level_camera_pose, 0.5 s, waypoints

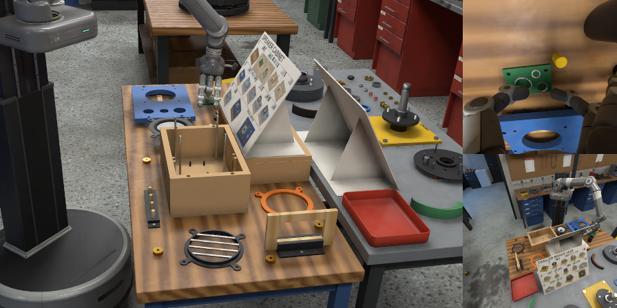R -56 866 2117, -10 99 -3, 5 -3 -100, 36, tips 0 -31 158, 30 124 157, 0 29 160, -30 122 159. Base. Camera 1694, 2 47 88, 100 -5 0
R486716779490599497505497400036t500500500i500500500m500500500r500500500 B500500500

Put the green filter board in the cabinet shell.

R486721779490599497504497400036i500500499r500503497
